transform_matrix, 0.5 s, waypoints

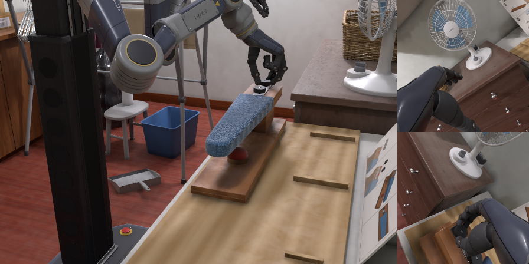R 459 41 145, 0 0 -100, 85 52 0, 19, tips 11 29 124, 24 61 125, 6 66 125, -10 41 57, -22 41 52. L 323 358 242, 34 0 -94, -94 0 -34, 96, tips 15 12 123, 21 -106 124, 4 -106 125, -13 -107 122, -28 -104 102. Base. Camera 704 -1077 477, -33 86 -39, 93 35 -1
right matrix: -0.524 0.852 -0.002 0.459 0.852 0.524 0.005 0.041 0.005 0.001 -1.000 0.145; gripper: 0.019; thumb: 0.011 0.029 0.124; index: 0.024 0.061 0.125; middle: 0.006 0.066 0.125; ring: -0.010 0.041 0.057; little: -0.022 0.041 0.052
left matrix: -0.002 -0.940 0.340 0.323 -1.000 0.003 0.003 0.358 -0.004 -0.340 -0.940 0.242; gripper: 0.096; thumb: 0.015 0.012 0.123; index: 0.021 -0.106 0.124; middle: 0.004 -0.106 0.125; ring: -0.013 -0.107 0.122; little: -0.028 -0.104 0.102
base: 0.000 0.000 0.000

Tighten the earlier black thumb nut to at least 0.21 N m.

right matrix: -0.717 0.698 -0.001 0.461 0.698 0.717 -0.001 0.039 0.000 -0.001 -1.000 0.146; gripper: 0.026; thumb: 0.009 0.025 0.124; index: 0.025 0.065 0.125; middle: 0.006 0.070 0.126; ring: -0.010 0.041 0.058; little: -0.022 0.041 0.053
left matrix: -0.002 -0.940 0.341 0.323 -1.000 0.004 0.004 0.358 -0.005 -0.341 -0.940 0.243
